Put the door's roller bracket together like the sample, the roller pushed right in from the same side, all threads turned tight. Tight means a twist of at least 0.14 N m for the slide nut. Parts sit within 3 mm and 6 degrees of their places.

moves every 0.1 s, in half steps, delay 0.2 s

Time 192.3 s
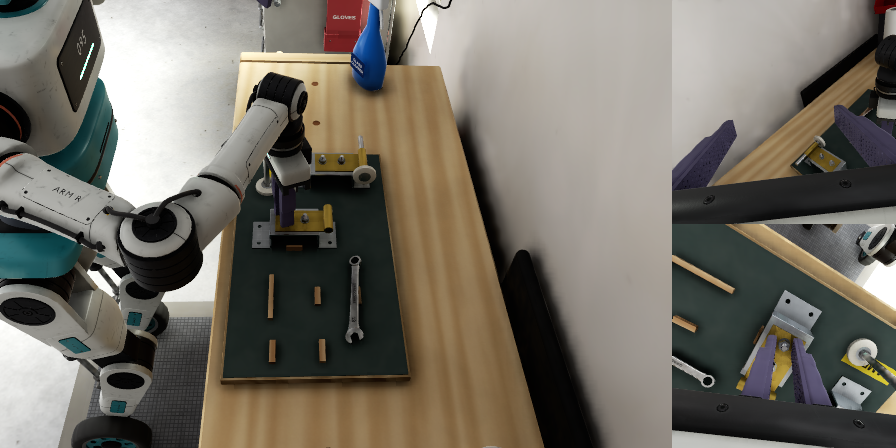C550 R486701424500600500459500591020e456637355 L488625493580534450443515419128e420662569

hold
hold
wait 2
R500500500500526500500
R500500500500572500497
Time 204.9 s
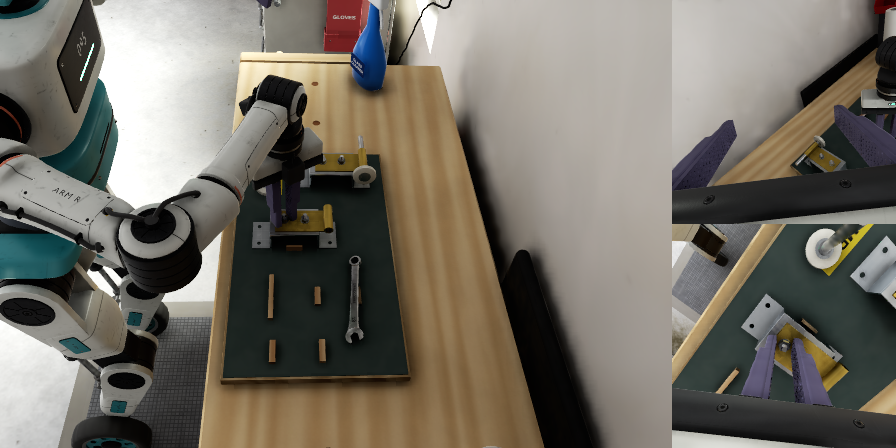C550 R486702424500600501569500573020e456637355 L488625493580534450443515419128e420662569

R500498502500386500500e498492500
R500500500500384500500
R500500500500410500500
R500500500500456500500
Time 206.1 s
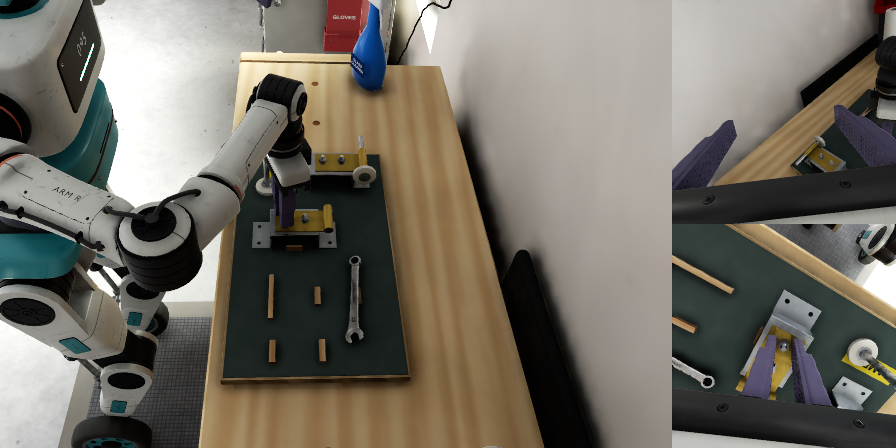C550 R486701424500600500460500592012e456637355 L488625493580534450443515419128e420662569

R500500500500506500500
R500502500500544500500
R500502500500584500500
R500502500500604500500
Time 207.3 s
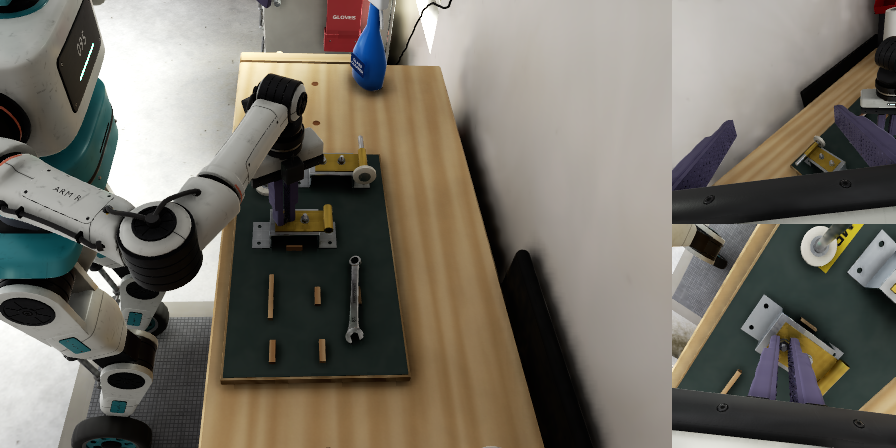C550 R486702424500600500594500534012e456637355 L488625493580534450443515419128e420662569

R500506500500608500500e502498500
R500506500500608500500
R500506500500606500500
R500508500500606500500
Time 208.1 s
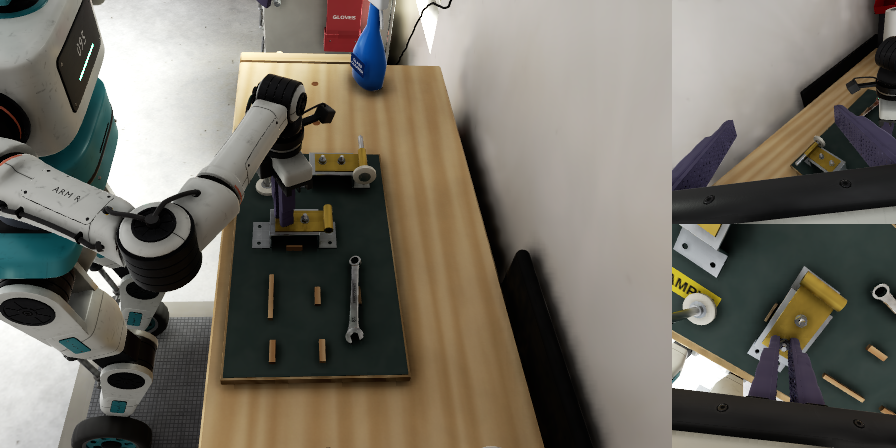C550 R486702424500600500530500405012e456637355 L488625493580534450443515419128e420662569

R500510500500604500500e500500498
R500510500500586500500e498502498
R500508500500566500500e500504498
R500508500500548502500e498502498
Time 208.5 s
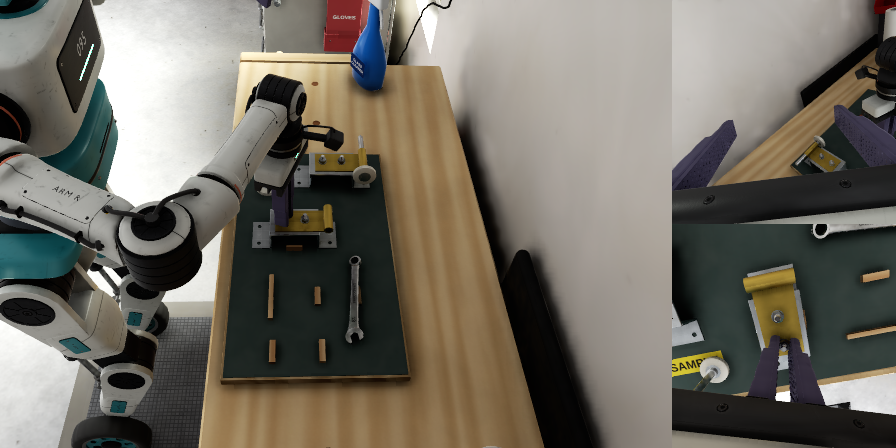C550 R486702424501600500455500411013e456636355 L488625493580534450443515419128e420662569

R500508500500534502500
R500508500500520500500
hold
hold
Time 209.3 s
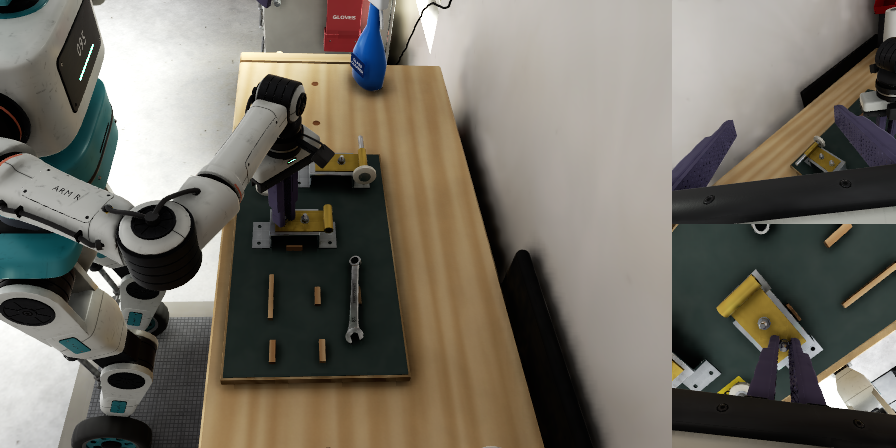C550 R486702424500600500428500430013e456636355 L488625493580534450443515419128e420662569

hold
hold
hold
R500482500502496498510
R500466504506486496500
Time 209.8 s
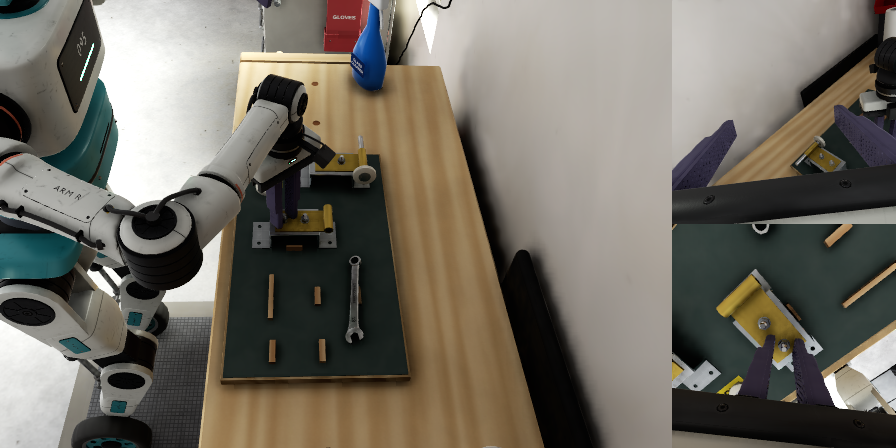C550 R486702424500600500428500430023e456636355 L488625493580534450443515419128e420662569

R494466514516462490500
R488478526524436484500
R482492532526424476500
R480500536526420470500
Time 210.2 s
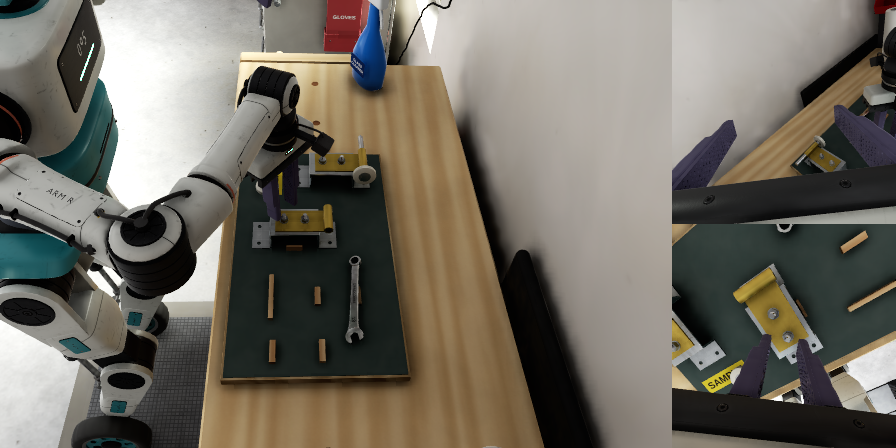C550 R485696427505599511451513414033e453636350 L488625493580534450443515419128e420662569

R478504538524420466500
R478504538522422462500
R480502538520426456500
R478502536518428450500e460518458
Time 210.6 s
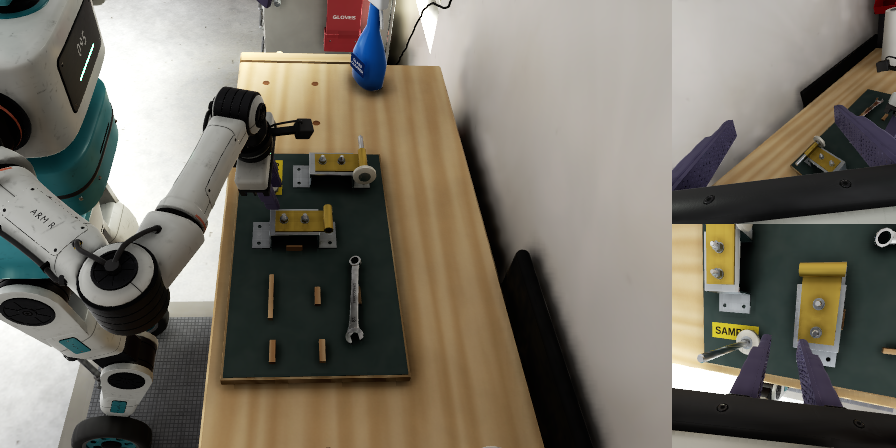C550 R480696435516592536513534407033e446642340 L488625493580534450443515419128e420662569

R478500536514430446500
R478500536512434442500
R480504534512440442500
R482506528510448446500
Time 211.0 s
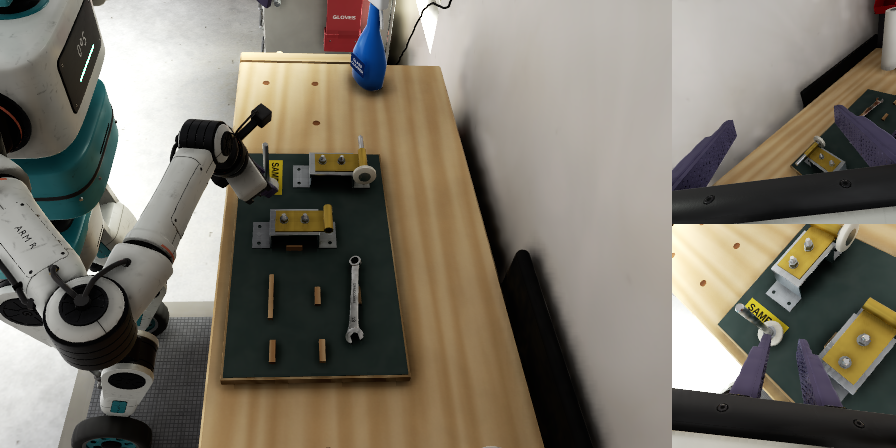C550 R476696443526578557570525433033e438646332 L488625493580534450443515419128e420662569

R488506518506462458500
R496508508504476472500
R500506502502490486500
R500502500
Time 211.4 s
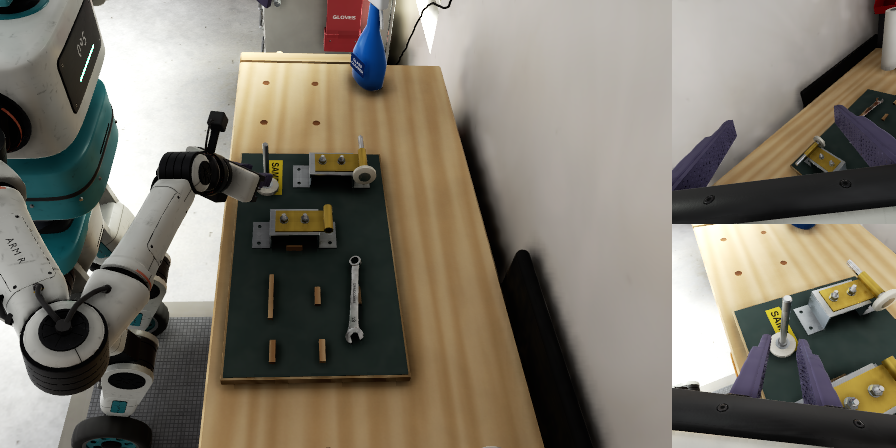C550 R473697447530565570591501459033e432650328 L488625493580534450443515419128e420662569

R500500500500500500500
hold
hold
R508516518
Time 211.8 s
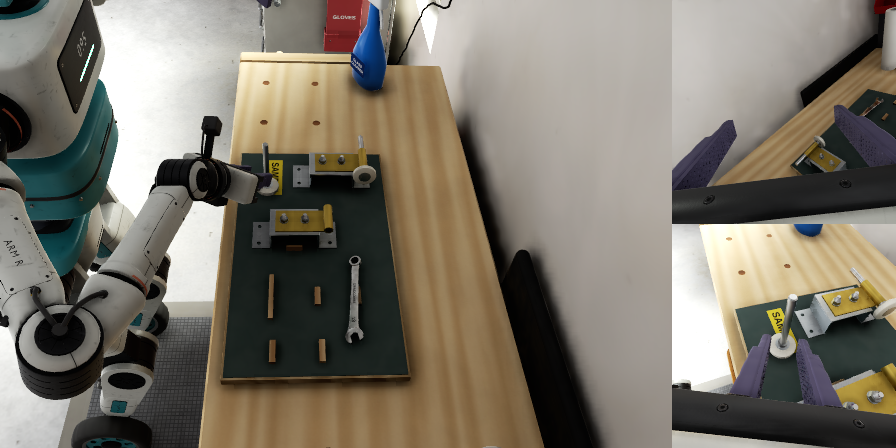C550 R473698447531564570592500460033e432650327 L488625493580534450443515419128e420662569

R516530536
R516534538
R514530532e526518530
R508520522
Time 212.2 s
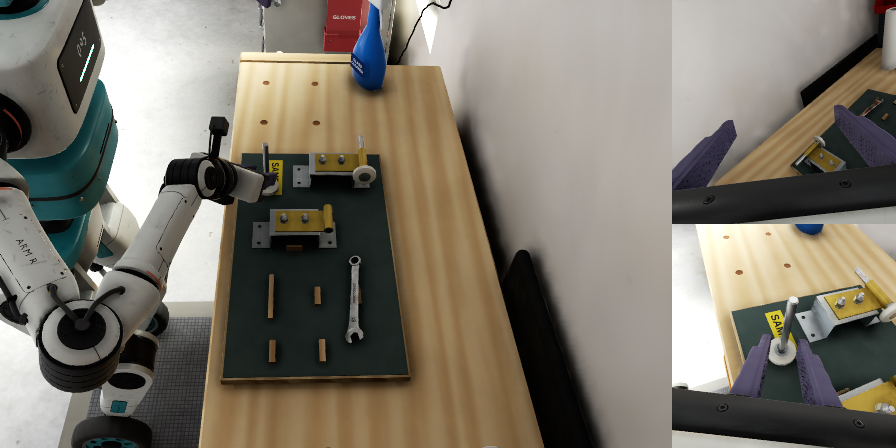C550 R476703453531564570592500460033e437655333 L488625493580534450443515419128e420662569

R504512512
R502506504
hold
hold
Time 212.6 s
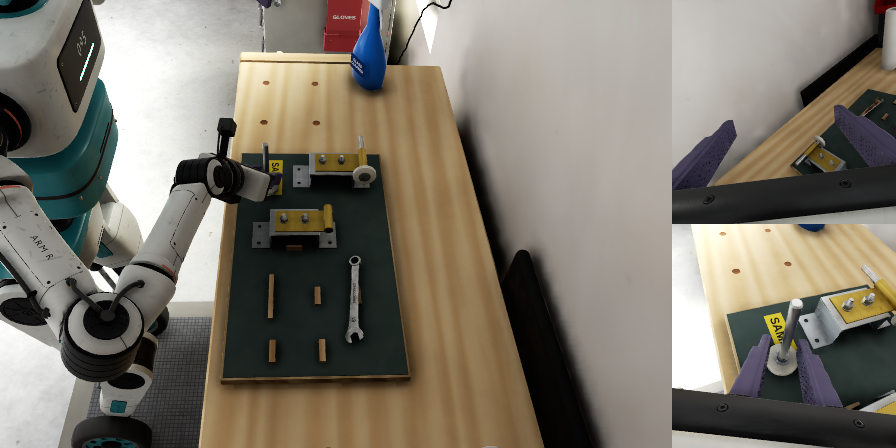C550 R477706456531564570591500460033e439657336 L488625493580534450443515419128e420662569

R500498500500500500466
hold
hold
hold
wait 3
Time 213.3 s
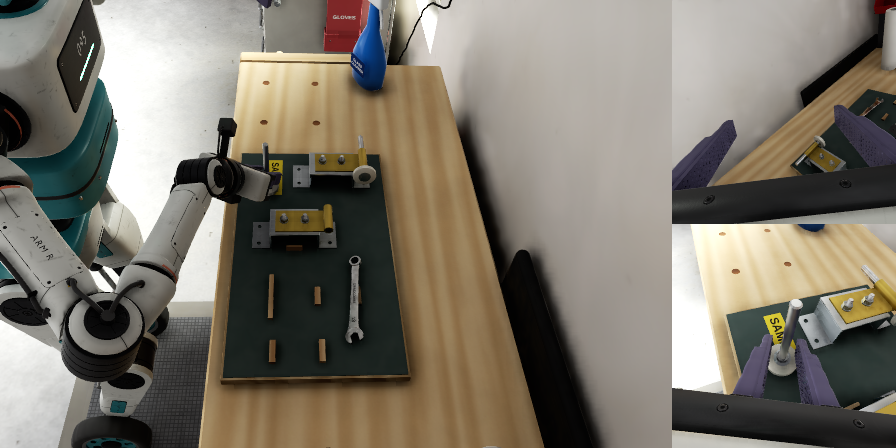C550 R477706456531564570591500460010e439657336 L488625493580534450443515419128e420662569

hold
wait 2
R502476500498500500500
R504450494492502498500
R514430476472504492500
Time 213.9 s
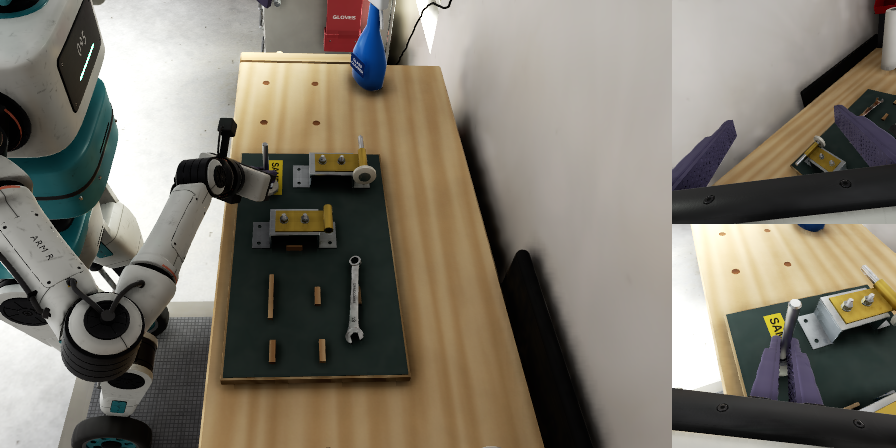C550 R477704456531565570591500459010e440656336 L488625493580534450443515419128e420662569

R528424450450504486500
R546442416436504486500e540404532
R561468392430504488500e528414530
R567484380430504490500e520434528
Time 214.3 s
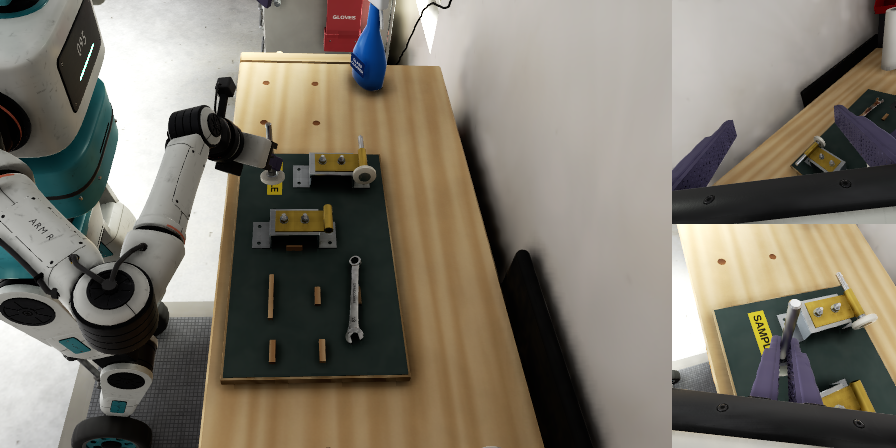C550 R483690445539580545589479461010e447640341 L488625493580534450443515419128e420662569

R567488378430504492500e520448534
R565490376428502496500e520452538
R565494378428502500500
R561510382428504504500
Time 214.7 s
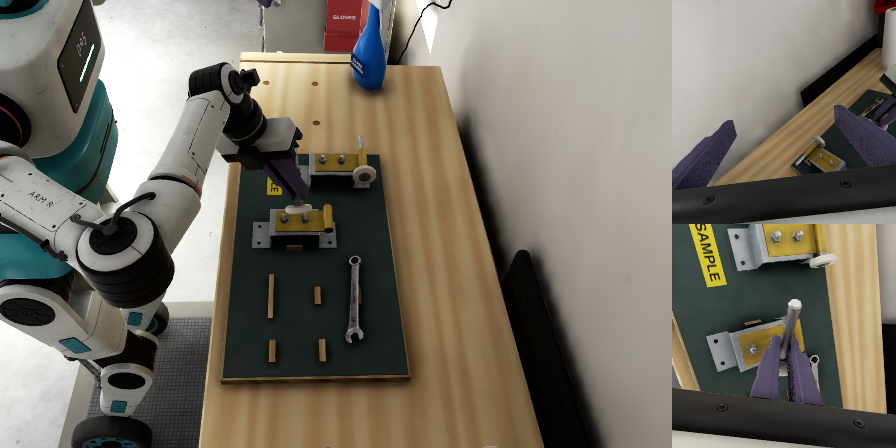C550 R497687419544590499587457476010e451628347 L488625493580534450443515419128e420662569

R555532390430504506500
R538558416434504508500
R522574446442504510500
R510562472460502506500e528520570
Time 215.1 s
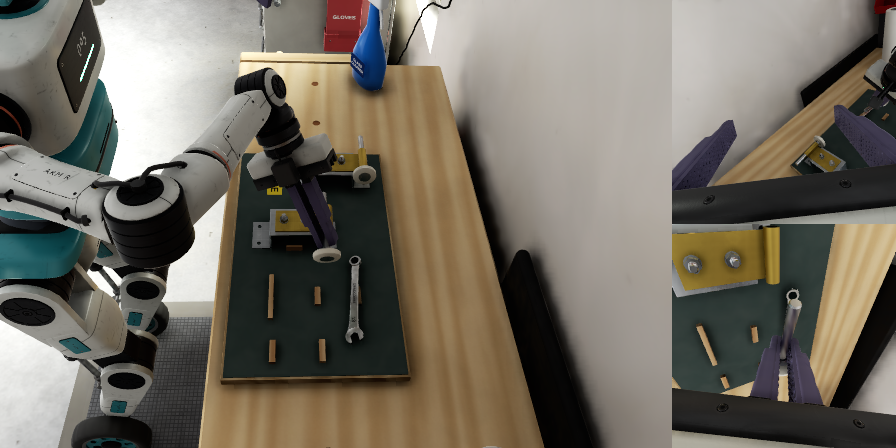C550 R508693397539579454589454497010e457627359 L488625493580534450443515419128e420662569

R502540488478500504500e514502544
R500520496492500502500e506498522
Re502498508
hold
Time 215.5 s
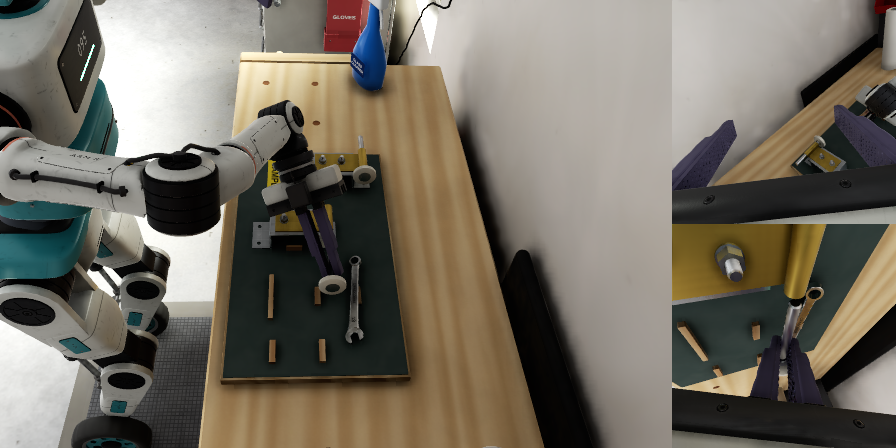C550 R509703393536570438591458505010e461629370 L488625493580534450443515419128e420662569

hold
R498500504
R498500508
R498500510
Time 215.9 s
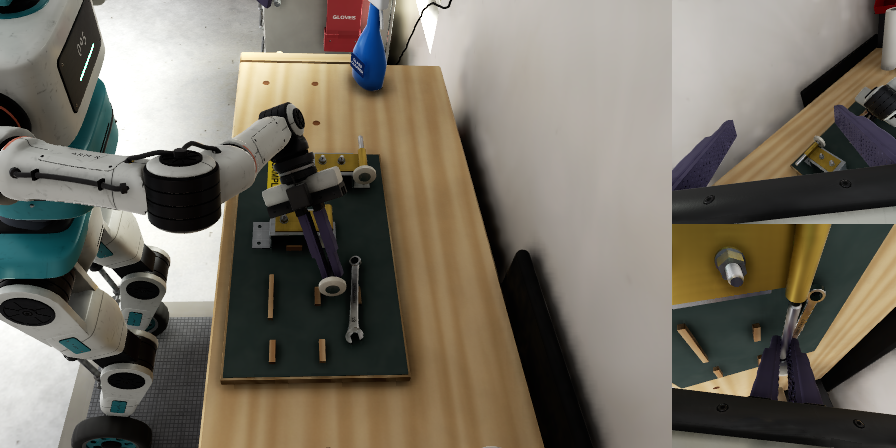C550 R509703394536570438591458505010e461629370 L488625493580534450443515419128e420662569

R498498510
R498498512
R498500514
R498500522
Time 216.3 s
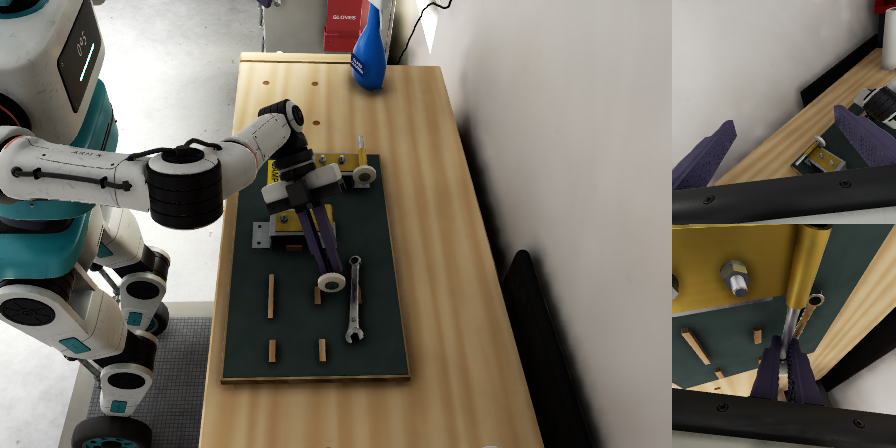C550 R509703396536570438591458505010e461629372 L488625493580534450443515419128e420662569

R498498532
R498500536
R498500540e506494542
R498498534e504486540
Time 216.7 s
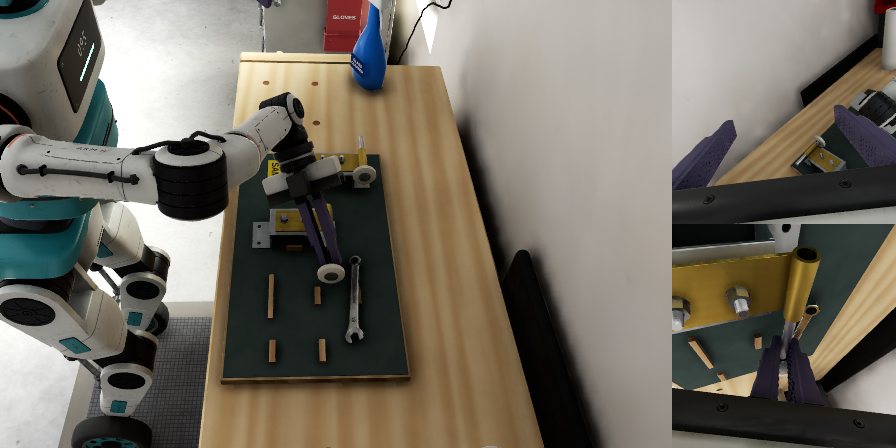C550 R509703402536570438591458505010e463630377 L488625493580534450443515419128e420662569

R498498526e502488530
R498500516
R498498508
hold
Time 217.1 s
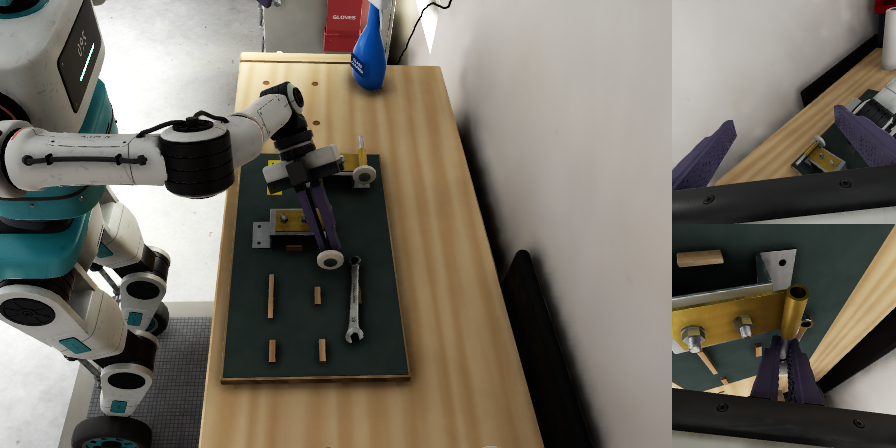C550 R508703408536570438591458505010e463628384 L488625493580534450443515419128e420662569

hold
R500500502498500500520
hold
R500500500500500500500
hold
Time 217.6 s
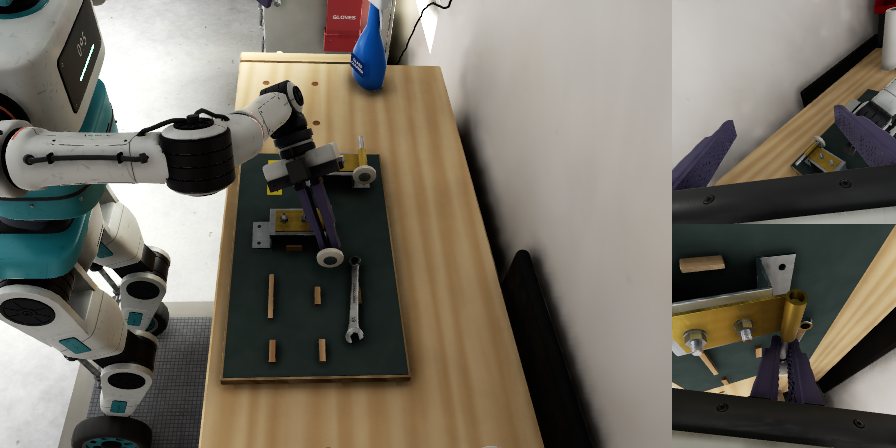C550 R508703409536569437591458505011e463628384 L488625493580534450443515419128e420662569

hold
hold
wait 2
R492482498504502496500
R484464498512504488500
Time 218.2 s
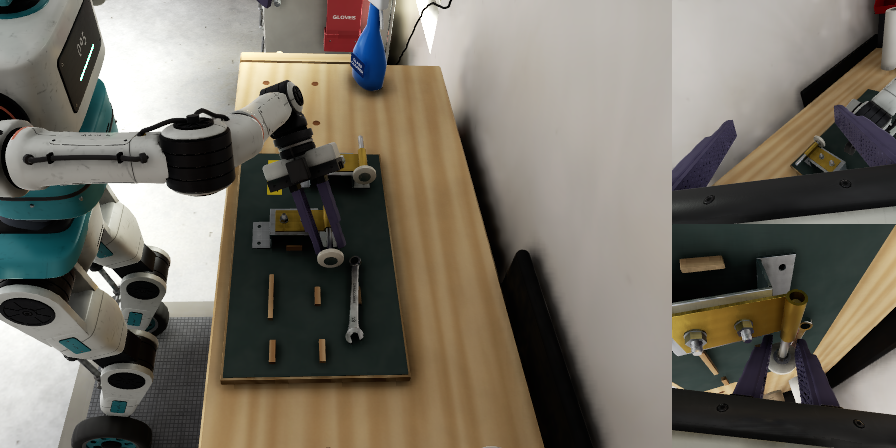C550 R508703408536569438591458505030e463628384 L488625493580534450443515419128e420662569

R486454492532510470500
R492454482552518456500
R502462468566524452500
R510474458572526454500
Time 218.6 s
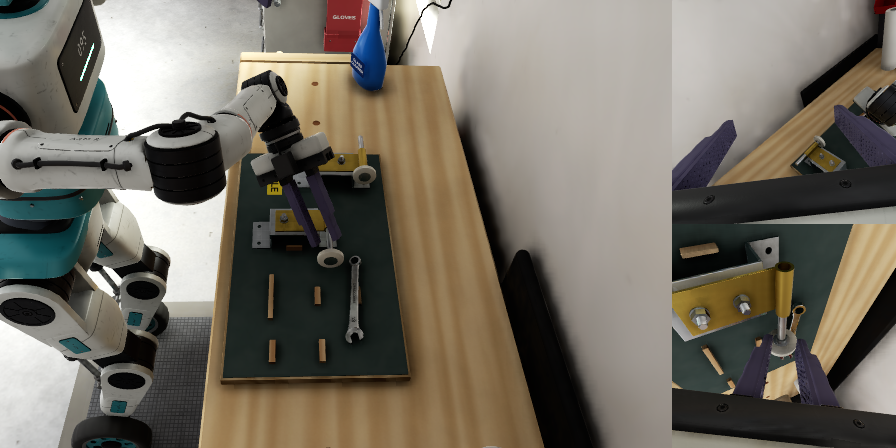C550 R506694406547574451580441487030e460622369 L488625493580534450443515419128e420662569

R514482452576528460500
R516492450580528466500
R518510454582526472500
R514528462582524480500
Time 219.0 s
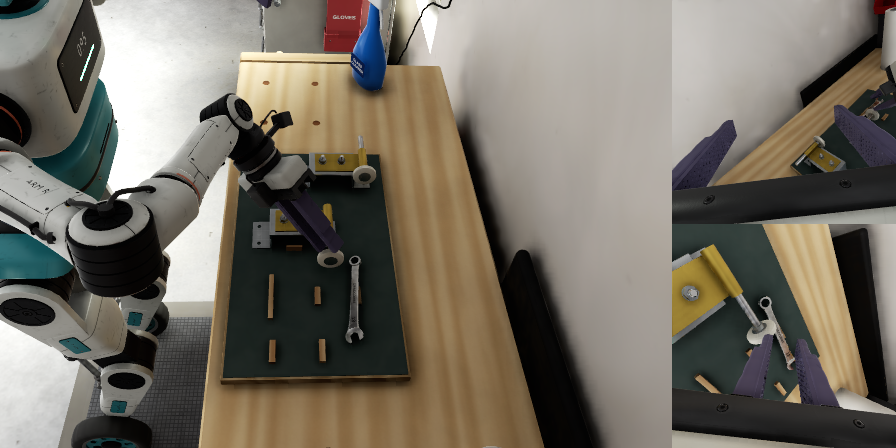C550 R508690397564576484553443437030e443627337 L488625493580534450443515419128e420662569

R510542480580522486500e398546425
R506548496574518490500
R502540504554512496500
R500528504532506500500
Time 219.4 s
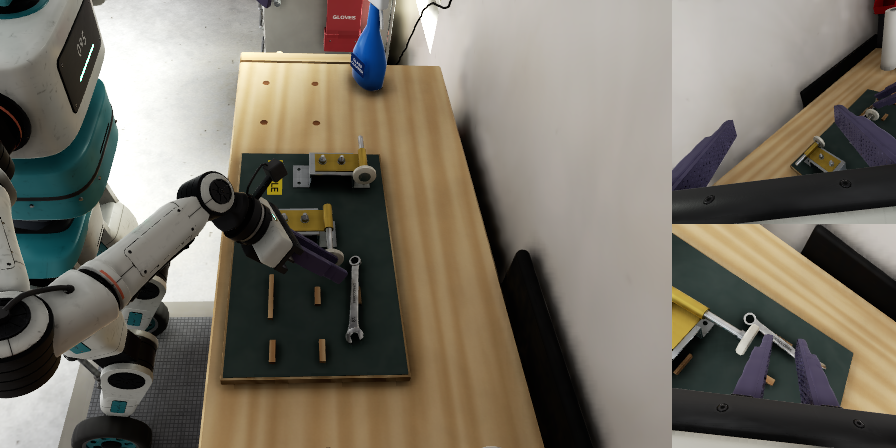C550 R511698392572567516534486407030e421638320 L488625493580534450443515419128e420662569

R500514502514502500500
R500506500
hold
hold
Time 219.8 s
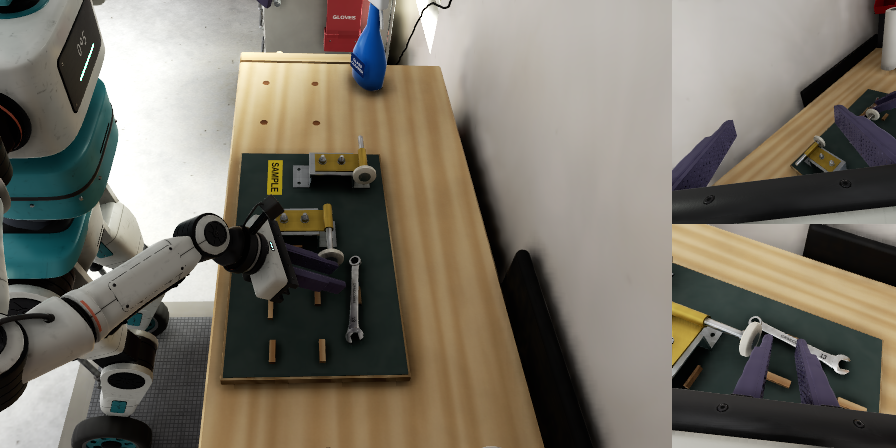C550 R511702392573564524532500405030e417640318 L488625493580534450443515419128e420662569

R500500510
R498500518
R498500526
R498500530
R498500534
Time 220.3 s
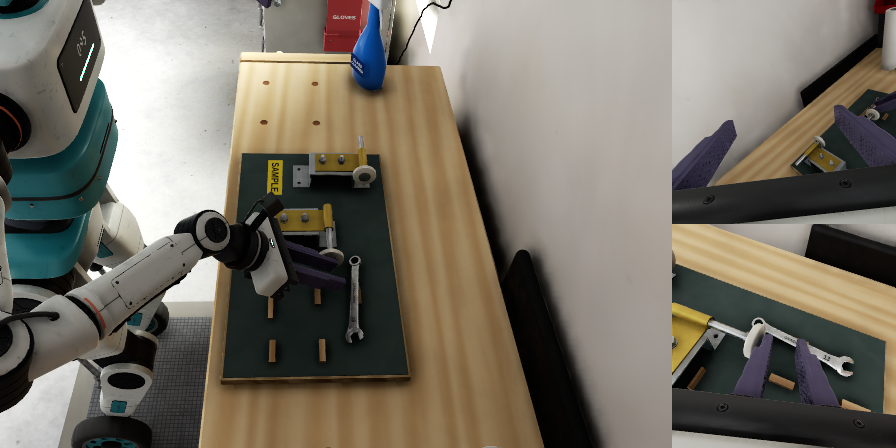C550 R511702395573564524532500405030e420641319 L488625493580534450443515419128e420662569

R498500536
R498500534
R498500530e526498516
R498500524
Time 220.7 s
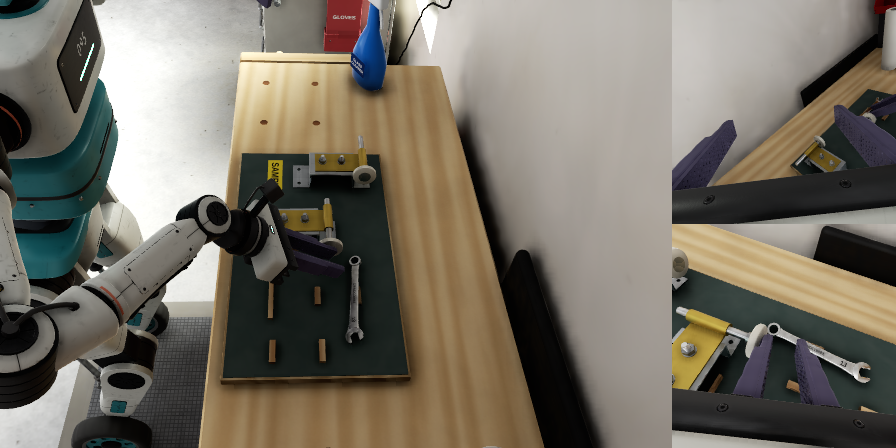C550 R510702402573564524532500405030e426642322 L488625493580534450443515419128e420662569

R500500518
R500500510
R500500504
R500500504
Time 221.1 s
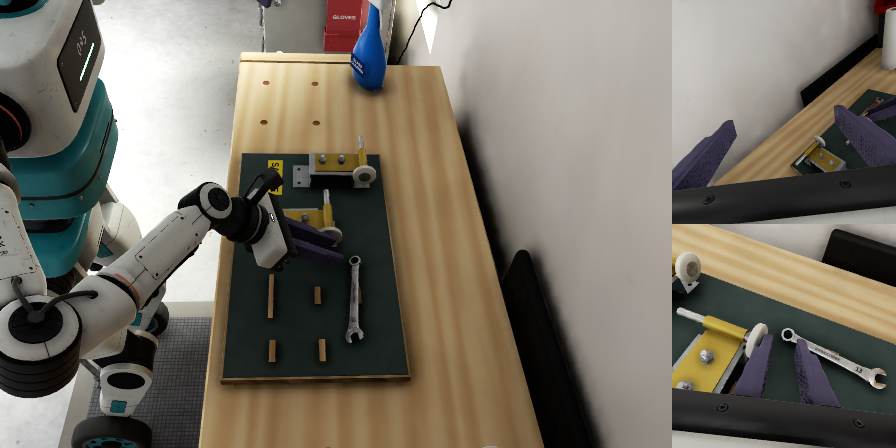C550 R510702407573564524532500405030e429642325 L488625493580534450443515419128e420662569

hold
hold
R498494484
R492486464
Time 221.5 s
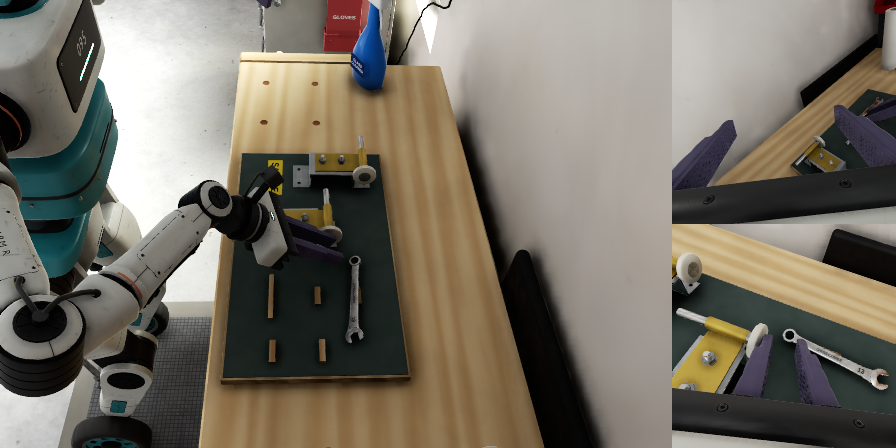C550 R510702407573564524531500405029e430642325 L488625493580534450443515419128e420662569

R474462456
R456438462
R448428470
R452430476
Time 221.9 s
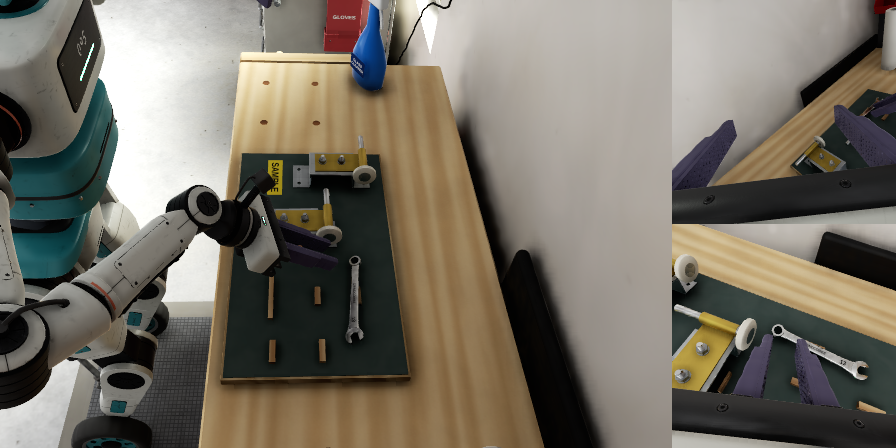C550 R505694399573564524532500405030e419639318 L488625493580534450443515419128e420662569

R464448484
R476468490
R488484496
hold
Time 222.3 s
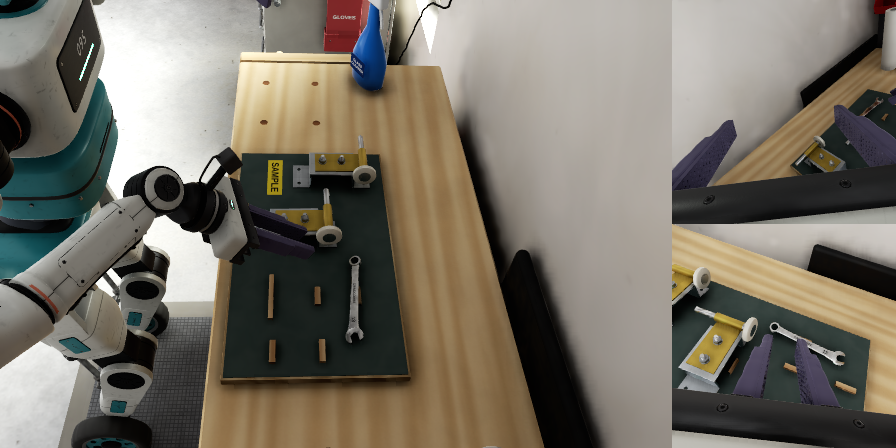C550 R496682395573564524532500405030e409636315 L488625493580534450443515419128e420662569

hold
hold
hold
hold
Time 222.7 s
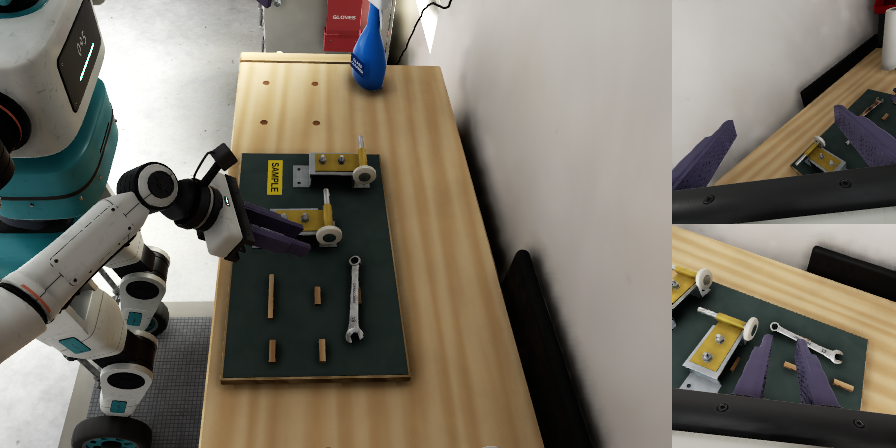C550 R496681395573564524532500405030e408636314 L488625493580534450443515419128e420662569

hold
hold
hold
hold
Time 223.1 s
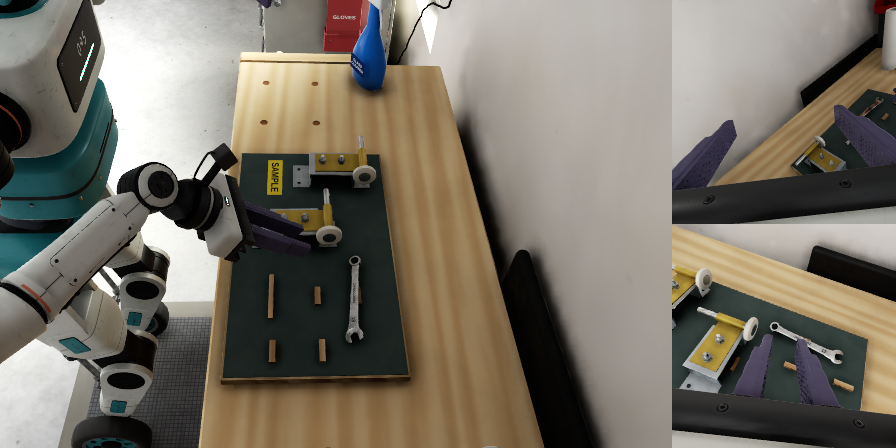C550 R496682395573564524532500405030e408636314 L488625493580534450443515419128e420662569

hold
hold
hold
hold
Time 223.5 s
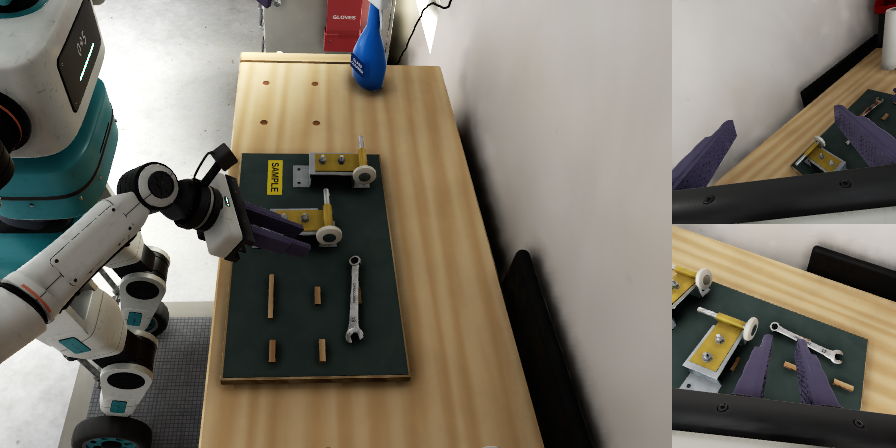C550 R496682395573564524532500405030e408636314 L488625493580534450443515419128e420662569

done
